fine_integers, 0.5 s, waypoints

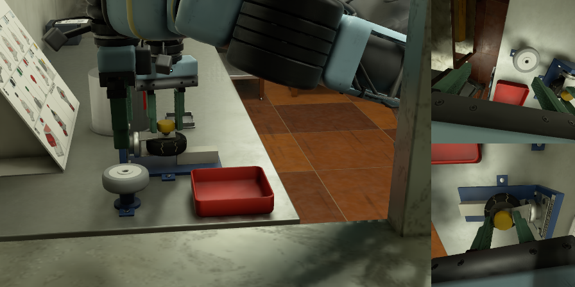R 528 -35 84, 1 0 -100, 93 36 1, 37. L 557 187 160, -1 1 -100, 15 -99 -1, 110. Camera 374 1003 451, 6 -93 -36, -100 -6 -1
52790,-3510,8428,17779,25814,112,3700,55664,18718,16017,-31261,-2411,154,11000

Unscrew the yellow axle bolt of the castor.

52779,-3554,8442,15581,27207,162,78,55631,18686,16037,-31260,-2411,154,11000
